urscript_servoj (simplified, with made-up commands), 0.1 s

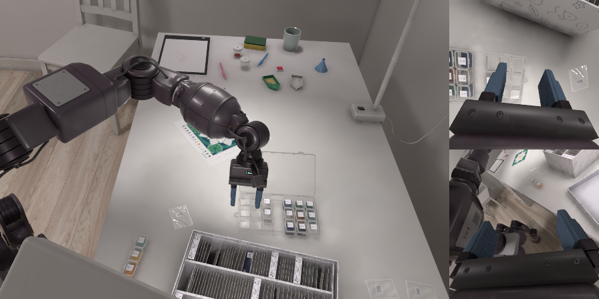R joints 78 43 -2 117 -63 85 -7, 613 -87 301, -31 90 -32, 90 17 -39, 94. L joints -14 86 46 86 -64 70 -64, 585 650 112, 31 -35 -88, -75 -66 0, 52. Torso joints 67. Camera 979 144 929, -49 51 -70, 69 72 5
right: servoj([1.3690, 0.7558, -0.0393, 2.0368, -1.1066, 1.4836, -0.1237])
right: rq_move(0)
left: servoj([-0.2389, 1.5014, 0.8023, 1.5011, -1.1169, 1.2283, -1.1189])
left: rq_move(113)
set_torso([0.067])

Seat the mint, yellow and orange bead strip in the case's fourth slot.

left: servoj([-0.3185, 1.3932, 0.9134, 1.7353, -1.1778, 1.2142, -1.0060])
